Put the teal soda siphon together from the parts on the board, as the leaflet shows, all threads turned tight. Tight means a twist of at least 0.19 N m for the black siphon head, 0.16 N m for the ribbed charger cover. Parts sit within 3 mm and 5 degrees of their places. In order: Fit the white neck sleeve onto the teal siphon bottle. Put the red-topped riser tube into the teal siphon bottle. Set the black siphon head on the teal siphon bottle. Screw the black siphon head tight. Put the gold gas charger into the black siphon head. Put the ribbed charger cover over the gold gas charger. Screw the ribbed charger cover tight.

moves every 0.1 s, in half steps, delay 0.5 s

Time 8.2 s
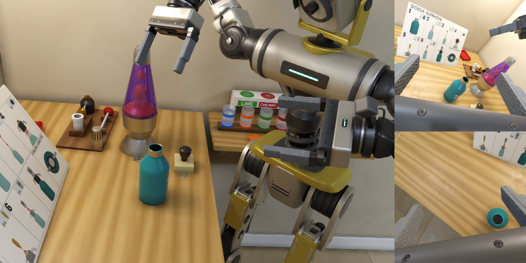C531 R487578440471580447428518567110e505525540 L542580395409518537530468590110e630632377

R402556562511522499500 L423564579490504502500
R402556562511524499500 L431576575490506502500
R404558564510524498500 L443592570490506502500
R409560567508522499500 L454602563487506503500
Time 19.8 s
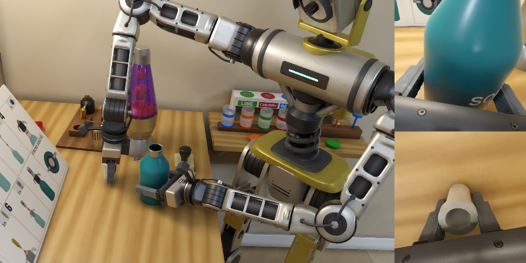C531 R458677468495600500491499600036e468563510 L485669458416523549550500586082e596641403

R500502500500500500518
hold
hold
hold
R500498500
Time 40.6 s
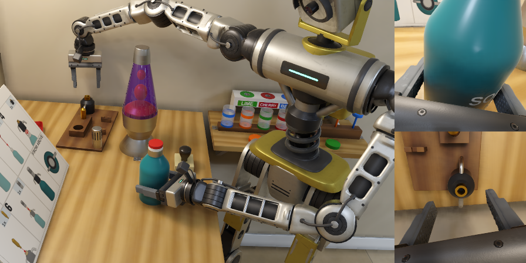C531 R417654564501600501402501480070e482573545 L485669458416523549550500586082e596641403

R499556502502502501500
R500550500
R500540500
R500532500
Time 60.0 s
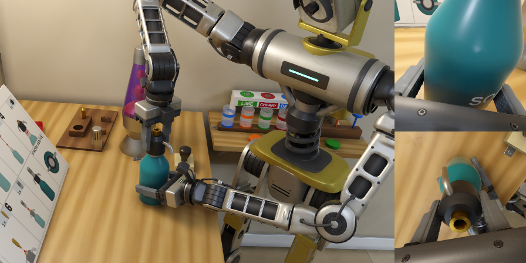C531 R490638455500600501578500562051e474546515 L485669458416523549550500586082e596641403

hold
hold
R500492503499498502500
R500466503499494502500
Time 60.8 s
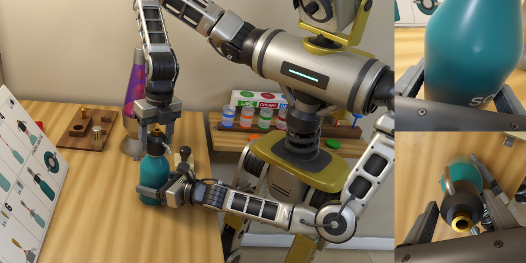C531 R490638455499600500583501555064e474546515 L485669458416523549550500586082e596641403

R500498500503392500500
R500500500500386500500
R500500500500386500500e495518509
R500500500502386501500
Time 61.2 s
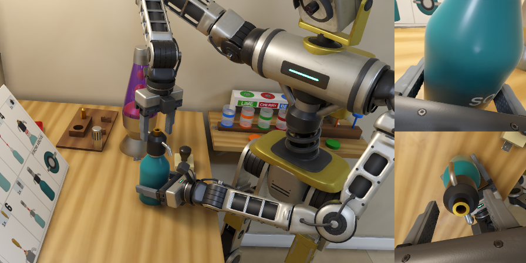C531 R490630455498600499574502568064e476546520 L485669458416523549550500586082e596641402

R500502500502384501500
R501500498500384500500
R500500500500386500500e498512506
R500500500502386501500
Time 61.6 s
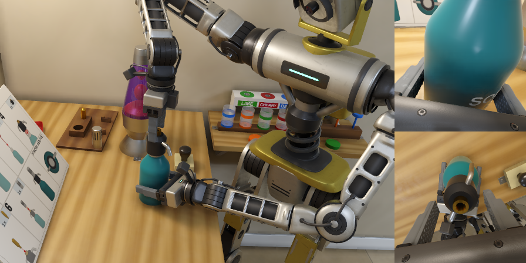C531 R490629455499600499508501600064e475547521 L485669458416523549550500586082e596641402

R500500500502386501500
R500500500502386501500e496512505
R500500500502386501500
R500500500502384501500
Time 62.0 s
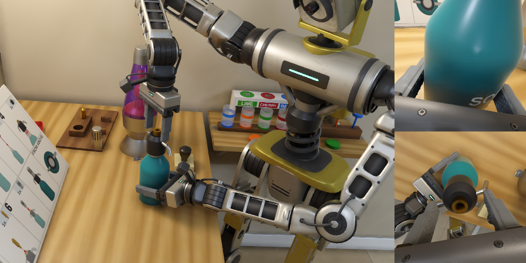C531 R490629455499600499430500571064e475549522 L485669458416523549550500586082e596641402

R500500500502384501500
R500500500502386501500e497510503
R500500500503386500500
R500500500503386500500
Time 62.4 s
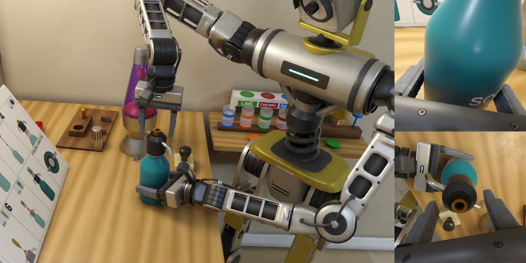C531 R490629455499600499400499495064e474551522 L485669458416523549550500586082e596641402

R500500500500386500500
R500500500500384500500e498512506
R500500500502384501500
R500500500502386501500
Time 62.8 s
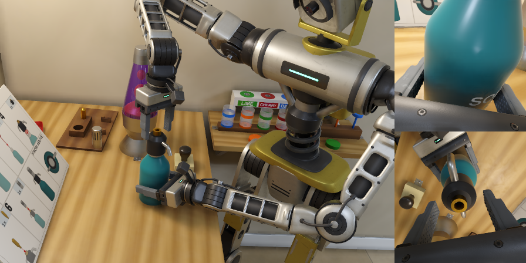C531 R490629455499600499438498422064e474553523 L485669458416523549550500586082e596641403

R500500500502386501500
R500500500502386501500e497506503
R500504500502390501500
R500514500502402501500
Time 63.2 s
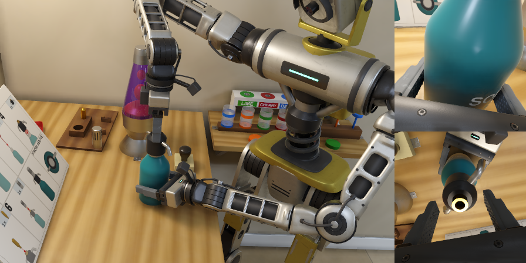C531 R490629455499600499518499402064e473554523 L485669458416523549550500586082e596641403

R500526500502422501500
R500540500500456500500
R500544500500484500500
R500528500
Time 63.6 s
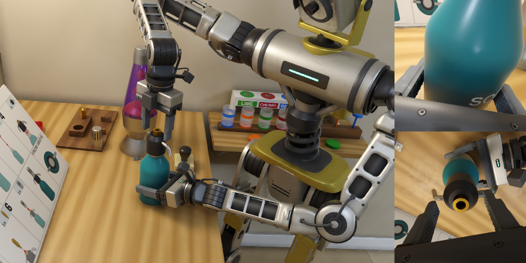C531 R490629455499600499586501448064e473555523 L485669458416523549550500586082e596641403

R500510500500500500482
hold
hold
hold
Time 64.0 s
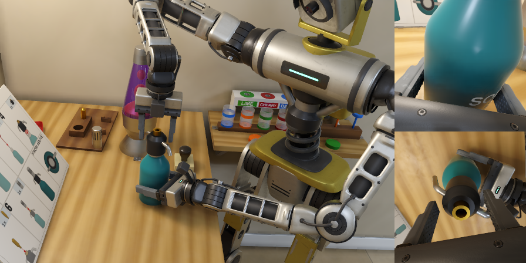C531 R490634455499600499600501502064e472557522 L485669458416523549550500586082e596641402

R498500499500516500500e499508502
R498500499500558500493
R498500499498598499504
R500500500497616500500
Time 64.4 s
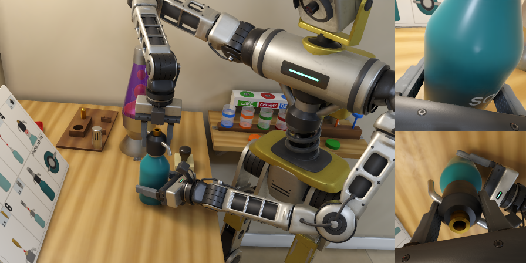C531 R490638455499600499600501504051e472557520 L485669458416523549550500586082e596641402

R500500500497618500500e500502503
R500500500498618499500
R498500499498618499500
R498500499498618499500e499504504
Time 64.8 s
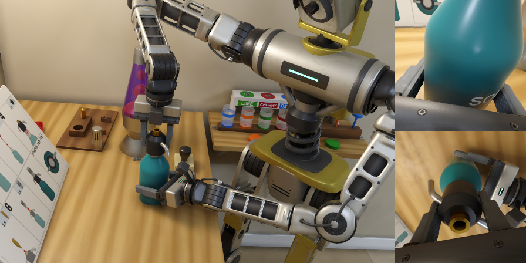C531 R490638455499600500599501485051e471558520 L485669458416523549550500586082e596641403

R500500497496618499500
R500500500496618499500
R500500500497618500500
R500500497497620500500e499502504
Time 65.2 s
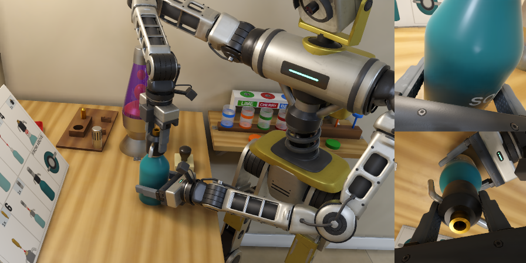C531 R490638455499600500553501415051e471557520 L485669458416523549550500586082e596641403

R500500497497620500500
R498500499496618502500
R498500499496618502500
R498500499496618502500e502504501
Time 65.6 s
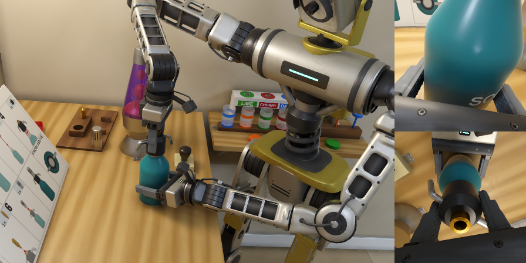C531 R490638455499600500469500405051e471557520 L485669458416523549550500586082e596641403

R498500499499618502500
R498500499499618502500
R498500499499618502500e500502497
R498500499499618502500
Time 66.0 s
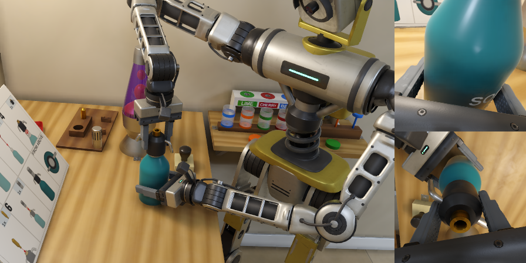C531 R490638455500600500407500464051e471557520 L485669458416523549550500586082e596641402

R498500499497618500500
R498500499497618500500
R498500499497618500500e500504503
R498500499497618500500
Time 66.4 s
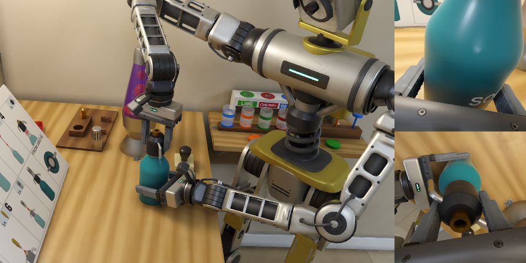C531 R490638455500600500412500548051e472556520 L485669458416523549550500586082e596641402

R498500499496620499500
R498500499496620499500
R498500499497604500500e499504504
R498500499499560502500
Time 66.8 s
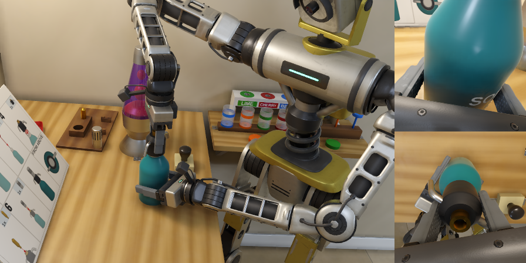C531 R490638455499600500481500598051e472556519 L485669458416523549550500586082e596641403

hold
hold
R498500499499500502513
hold
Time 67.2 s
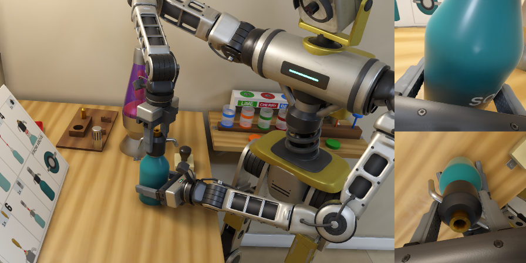C531 R490638455500600500564500577051e472556520 L485669458416523549550500586082e596641403

hold
R502500501499498502500
hold
R502480501500496500500
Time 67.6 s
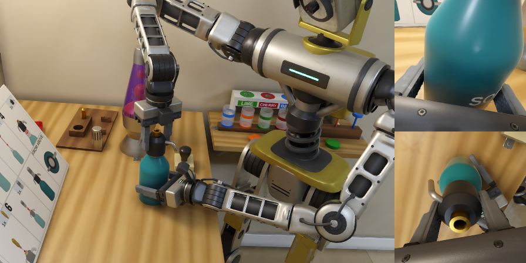C531 R490638455500600500582500557051e471556519 L485669458416523549550500586082e595640402

R499454502500492500500
R500452500500472500500
R500468500500446500500
R500486500502416501500e501504506
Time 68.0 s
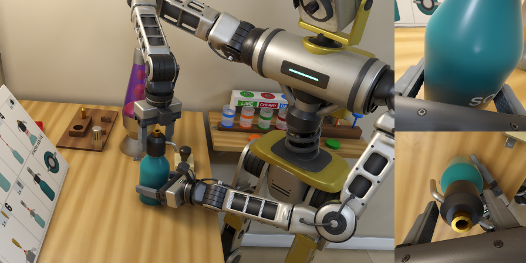C531 R490638455499600499582501558064e471556519 L485669458416523549550500586082e595640402

R500496500502394501500e499508504
R502500501502384501500
R500500500502382501500
R500500500502380501500e499506502
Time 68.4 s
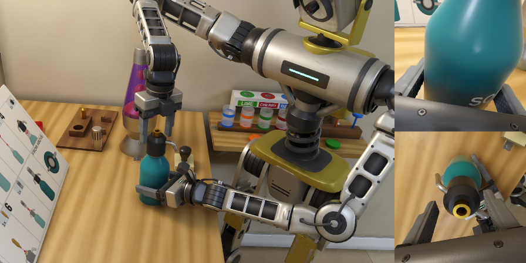C531 R490631455499600499576501565064e473555522 L485669458416523549550500586082e595640402

R500500500502380501500
R500500500502380501500
R500500500502380501500
R500500500500382500500e499510504
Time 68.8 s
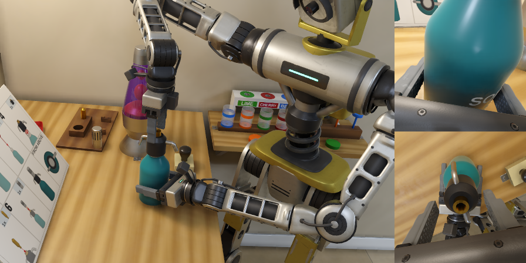C531 R490629455499600499514501599064e473556523 L485669458416523549550500586082e596641403

R500500500500382500500
R500502500502380501500
R500500500502380501500e498504499
R500500500502380501500
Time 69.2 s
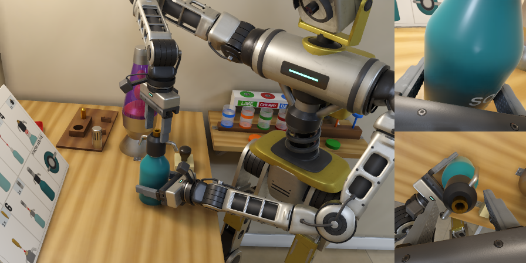C531 R490629455499600499432500573064e473556523 L485669458416523549550500586082e596641403

R500500500502382501500
R500500500502382501500e499506502
R500500500502380501500
R500500500502380501500
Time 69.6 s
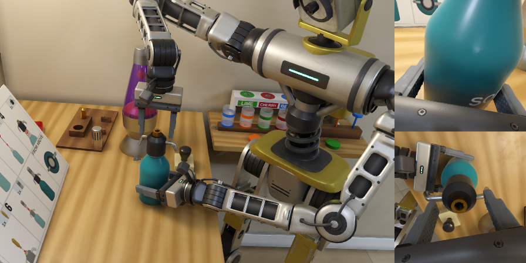C531 R490629455499600499400499494064e473557524 L485669458416523549550500586082e596641402

R500500500502380501500
R500508500500392500500
R500518500500408500500
R500534500500440500500
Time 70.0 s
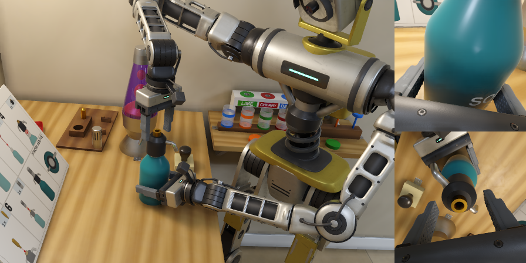C531 R490629455499600499441499419064e472558524 L485669458416523549550500586082e596641402

R500548500502472501500e494498479
R500538500e495494481
R500516500500500500481e499494492
hold
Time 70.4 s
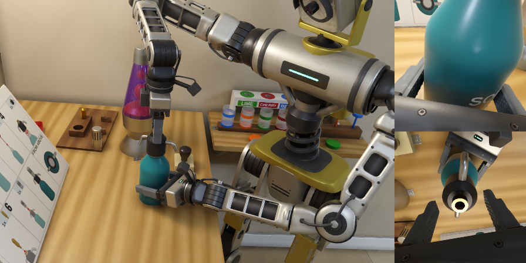C531 R490630455499600499523499403064e472558524 L485669458416523549550500586082e596641403

hold
hold
hold
R500500500500532500493
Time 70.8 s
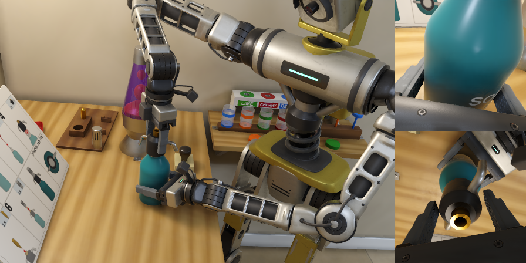C531 R490638455499600499549500413064e471558520 L485669458416523549550500586082e596641402

R500500500498578499504
R500500500498604499500
R500500497498610499500e499502502
R500500497497612500500
R500500497496612499500
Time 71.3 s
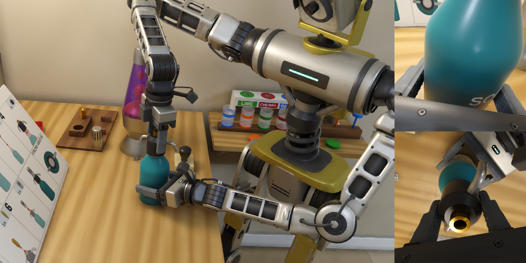C531 R490638455499600499549500413051e471558520 L485669458416523549550500586082e596641402

R500500497496612499500
R498500499497612500500e501506506
R498500499497612500500
R498500499496612502500
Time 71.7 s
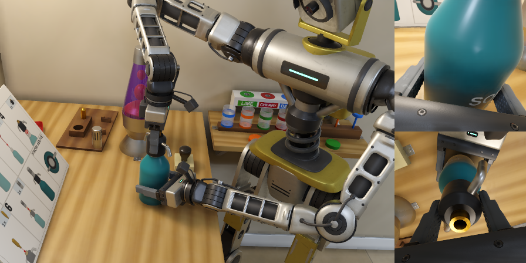C531 R490638455499600500483500401051e471557520 L485669458416523549550500586082e596641402

R500500497496612502500
R498500499499612502500e499502502
R497500497499612502500
R498500499497612500500
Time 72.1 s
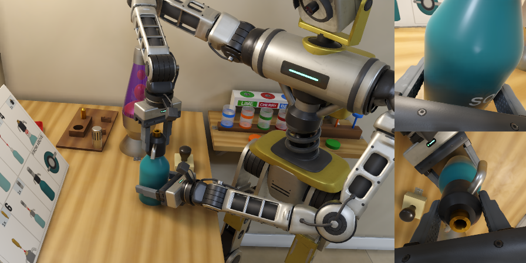C531 R490639455500600500416500446051e471557520 L485669458416523549550500586082e596641402

R498500499497612500500
R498500499498612499500e500500503
R497500497498612499500
R498500499498610499500e500504500
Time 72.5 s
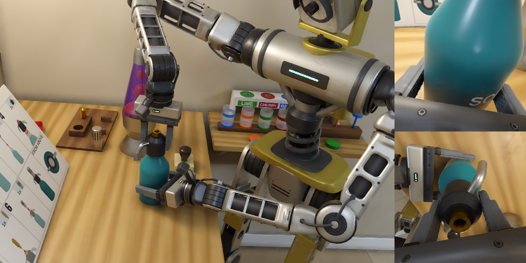C531 R490639455500600499403500525051e472557520 L485669458416523549550500587082e596641403

R498500499497578500500
R498500499497534500500
hold
hold
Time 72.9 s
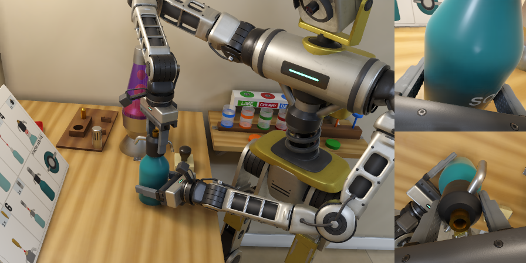C531 R490639455499600499444500583051e472557520 L485669458416523549550500586082e596641403

R498500499497524500500
R498500499497546500500
R498500499497554500500
R498500499497556500500
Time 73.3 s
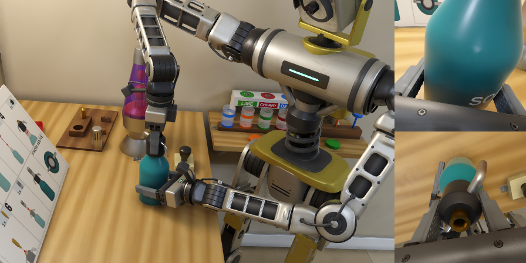C531 R490639455499600500507500600051e471557519 L485669458416523549550500586082e596641403

R498500499497558500500e500508503
R498500499499558502500
R498500499499558502500
R498500499497554500500
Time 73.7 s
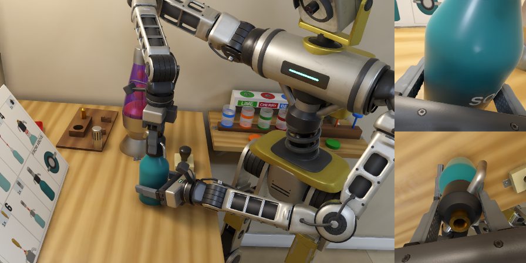C531 R490639455499600500524500597051e472556519 L485669458416523549550500586082e596641403

R498500499498536499500
R498500499500516500500
hold
hold
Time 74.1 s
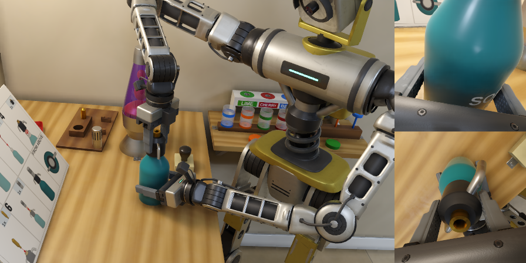C531 R490639455499600500561500579051e471557519 L485669458416523549551500586082e595640402

R500500500500500500500
hold
hold
hold
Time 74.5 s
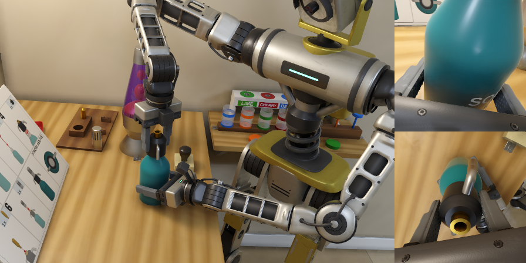C531 R490639455500600500579500562051e471556519 L486669458417524550551500586082e595640401

R500500500500500500500
hold
hold
hold
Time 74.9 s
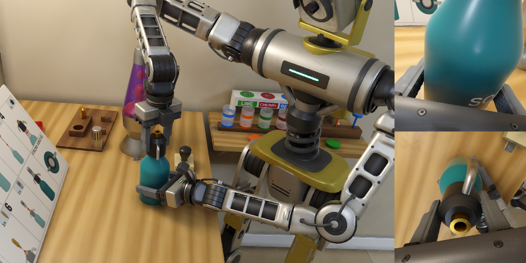C531 R490639455500600500578500562051e471556519 L486669458416523550551500586082e596641402

R500500500500500500519
hold
hold
hold
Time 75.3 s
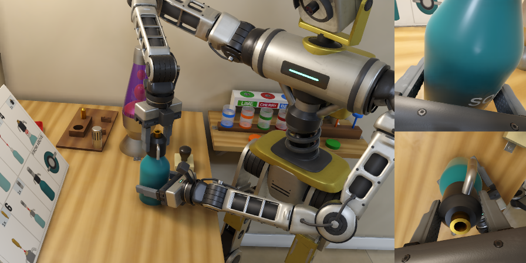C531 R490639456499600500578500562051e471556519 L485669458416523549551500586081e596641402

hold
R498486499500502500500
R498462499497504500500
R498440499
R500430500500500500500
R500436500
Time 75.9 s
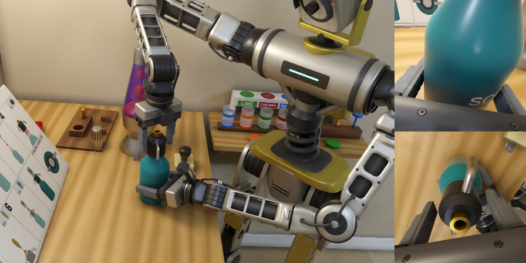C531 R490639455499600500578500562070e471556519 L485669458416523549550500586082e596641403

R500450500
R499470502
R500488500
R500498500
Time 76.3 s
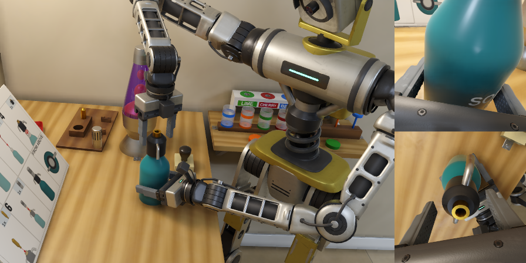C531 R490631455499600499579501561070e473555522 L485669458416523549550500586082e596641403

hold
hold
hold
Re508476496
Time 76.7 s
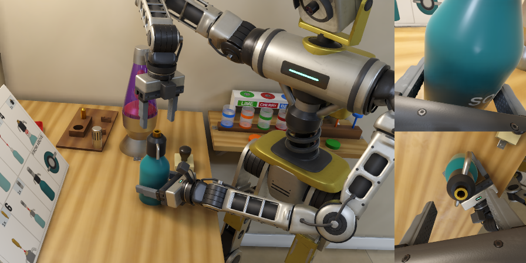C531 R490620455499600499579501561070e475552525 L485669458416523549550500586082e596641403

Re516456490
Re522446489
Re524446486
Re527446483
Re527450483
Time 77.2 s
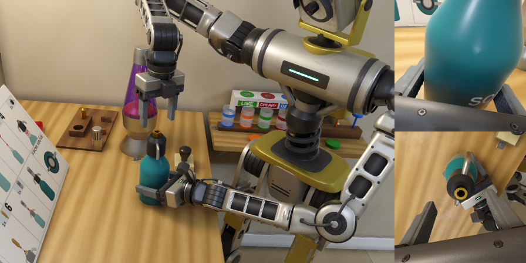C531 R490620455499600499579501561070e475552525 L485669458416523549550500586082e596641402

hold
hold
R469500506502496501500
R436500512502492504500
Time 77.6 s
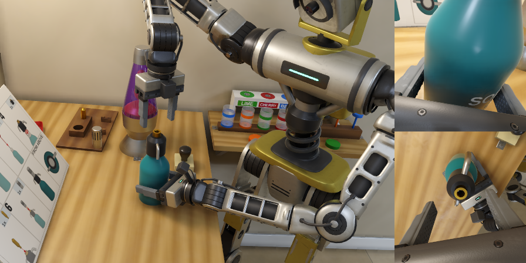C531 R490620455499600499579501561070e479541523 L485669458416523549550500586081e596641402

R404500520502488507500
R386500523502484510500
R376502525504482511500
R372502527505482509500
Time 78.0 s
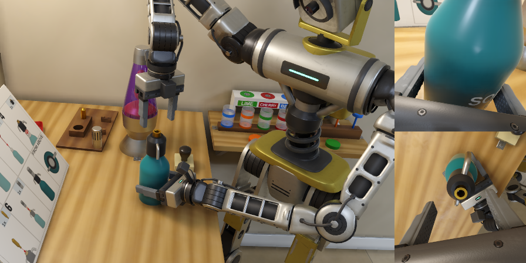C531 R490620455499600499579501561070e483535521 L485669458416523549550500586081e596641402

R373504533505482509500
R378508542504480511500
R386518557505480512500
R396526573507478514466
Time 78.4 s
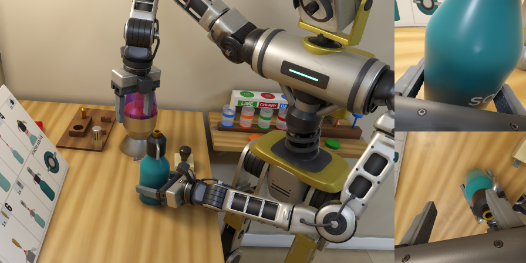C531 R472620459495600500573503568070e481540526 L485669458416523549550500586081e596641402

R415534591507478514500e504554549
R436540600508480512500
R463544596507482511500
R483542584506484508500e527508543
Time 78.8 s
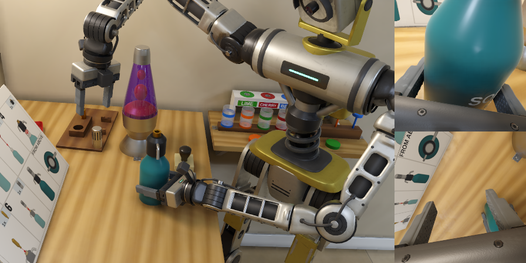C531 R445621466488599502563506578070e479545528 L485669458416523549550500586081e596641402

R494542583506486508500e529468524
R499546600506486508500e531450515
R503554611506486508500
R503556616506486508500
